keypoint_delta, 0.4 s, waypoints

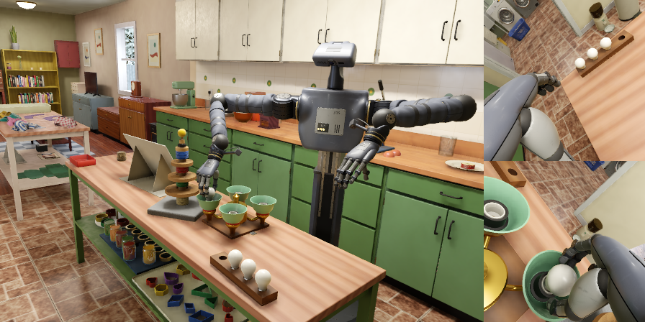R -119 522 1443, 0 100 1, -46 1 -89, 54, tips 15 12 124, 24 81 125, 6 81 125, -10 40 66, -21 39 60. L 365 346 1091, 0 100 0, 82 0 58, 96, tips 15 22 117, 21 -116 118, 4 -117 119, -12 -117 116, -28 -112 97. Base. Camera 663, 1 26 97, 100 -3 0

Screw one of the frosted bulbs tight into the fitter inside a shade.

R498499501481501491520500504t500507500i500493500m500492500r500500500l500500500 L500500500t501500500i500499500m500500500r500500500l500498498 B500500500
